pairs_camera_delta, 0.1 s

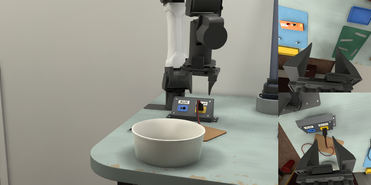R 169 -6 957, 1 95 32, 96 9 -28, 47. L 575 48 612, 1 96 27, 95 7 -31, 75. Camera 1081, 0 -98 -20

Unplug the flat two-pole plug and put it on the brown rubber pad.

R: position x=+2 y=+19 z=+10 rotation rx=+0.6 ry=+0.7 rz=-1.7
